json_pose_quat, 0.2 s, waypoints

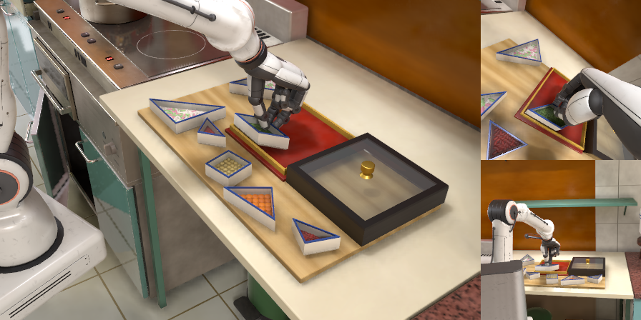R 574 -225 69, -4 3 -100, 96 -28 -5, 0, tips 21 57 176, 33 75 178, 8 75 178, -15 60 80, -31 59 73. Base. Camera -262 -807 709, 63 50 -59, 62 -78 1
{"arm": {"position": [0.574, -0.225, 0.069], "rotation": [0.023, -0.801, -0.599, 0.009], "gripper": 0.000, "thumb": [0.021, 0.057, 0.176], "index": [0.033, 0.075, 0.178], "middle": [0.008, 0.075, 0.178], "ring": [-0.015, 0.060, 0.080], "little": [-0.031, 0.059, 0.073]}, "base": [0.000, 0.000, 0.000]}

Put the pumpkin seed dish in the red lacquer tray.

{"arm": {"position": [0.573, -0.225, 0.061], "thumb": [0.024, 0.082, 0.165], "index": [0.030, 0.062, 0.173], "middle": [0.008, 0.063, 0.171], "ring": [-0.015, 0.061, 0.080], "little": [-0.031, 0.059, 0.072]}}
